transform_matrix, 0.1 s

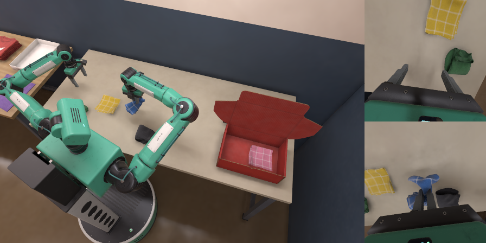R 466 45 967, -1 0 -100, 27 -96 0, 9. L 419 454 959, 1 -9 -100, -97 -26 1, 90. Base. Camera -82 -613 2019, 46 28 -84, 53 -84 1
right matrix: 0.963 0.269 -0.010 0.466 0.269 -0.963 -0.002 0.045 -0.010 -0.001 -1.000 0.967; gripper: 0.009
left matrix: 0.262 -0.965 0.013 0.419 -0.961 -0.262 -0.089 0.454 0.090 0.011 -0.996 0.959; gripper: 0.090
base: 0.000 0.000 0.000

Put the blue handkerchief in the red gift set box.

right matrix: 0.963 0.269 -0.012 0.471 0.269 -0.963 -0.001 0.001 -0.012 -0.002 -1.000 0.980; gripper: 0.005
left matrix: 0.262 -0.965 0.014 0.419 -0.961 -0.262 -0.088 0.452 0.088 0.010 -0.996 0.960
